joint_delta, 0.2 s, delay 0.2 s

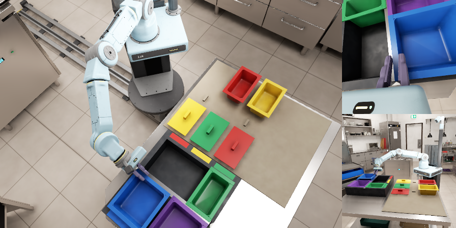R joints 31 72 37 47 9 48 88, 845 -123 119, 62 52 -59, 65 -76 0, 14. Torso joints 558. Camera 1095 -10 1081, -45 4 -89, 20 98 -6

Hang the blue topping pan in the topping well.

R502515504503506485488486
